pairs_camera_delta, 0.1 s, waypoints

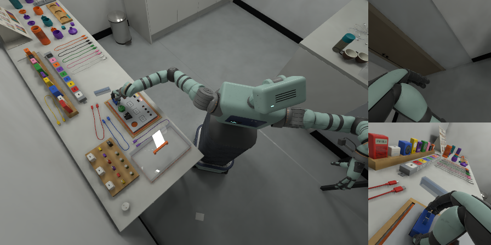R -459 -146 1130, -36 63 69, -66 -69 29, 41, tips 13 12 104, 20 66 105, 5 66 105. L 655 227 727, -6 44 90, 18 -88 44, 81, tips 13 10 103, 18 -89 104, 3 -90 105. Base. Camera 1019, 6 -44 -90

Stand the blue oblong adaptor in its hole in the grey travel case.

R: position x=+0 y=-1 z=-2 rotation rx=-0.1 ry=+0.1 rz=+0.5 grip=+5 thumb thumb_x=+0 thumb_y=-3 thumb_z=+0 index index_x=+0 index_y=+3 index_z=+0 middle middle_x=+0 middle_y=+3 middle_z=+0 | L: position x=+0 y=+0 z=+0 rotation rx=+0.1 ry=+0.1 rz=+0.0 | base forward=+0 left=+0 turn_left=+0.0
